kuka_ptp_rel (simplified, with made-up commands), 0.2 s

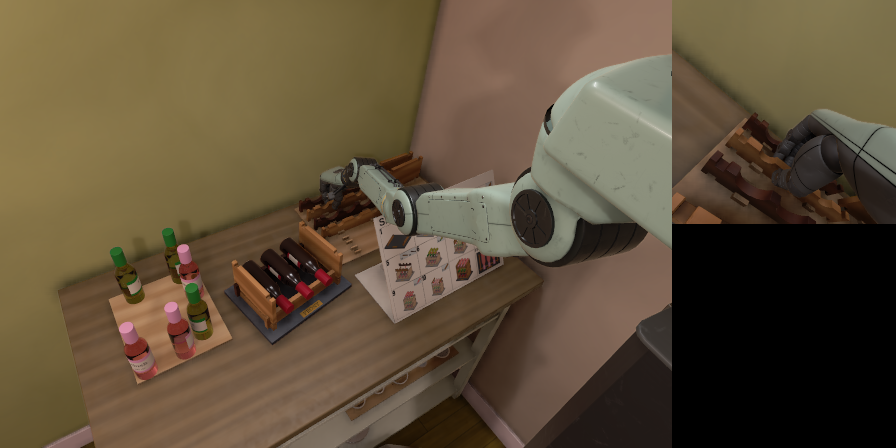R joints 8 43 30 12 -33 -25, 831 -68 50, 8 -8 -99, 99 13 7, 9, tips 20 41 149, 31 69 150, 8 70 150, -13 49 80. Torso joints 824. Base. Camera -141 429 1012, 63 -34 -70, -42 -91 6

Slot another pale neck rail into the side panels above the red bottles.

PTP_REL {A1 0.00, A2 -0.20, A3 0.45, A4 -0.07, A5 -0.22, A6 0.08}
GRIP(0.0)
SET_thumb({thumb_x 1.9, thumb_y 18.3, thumb_z -7.5})
SET_index({index_x -0.9, index_y -8.3, index_z -2.8})
SET_middle({middle_x -1.0, middle_y -8.8, middle_z -3.6})
SET_ring({ring_x 0.0, ring_y -0.2, ring_z -3.9})
